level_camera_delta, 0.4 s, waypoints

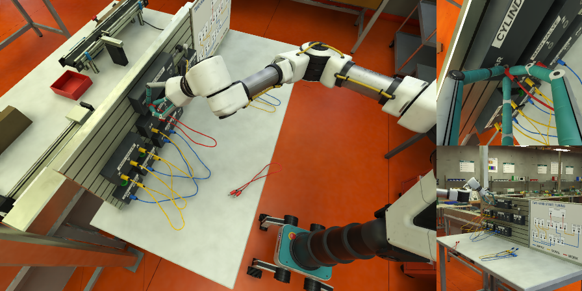R -205 562 467, -67 69 27, 64 72 -26, 11, tips 0 -16 201, 10 1 197, -9 0 197. Base. Camera 899, 2 87 49, 100 -2 0

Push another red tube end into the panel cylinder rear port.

R503507501521499553506t500496500i502502500m498502500 B500500500
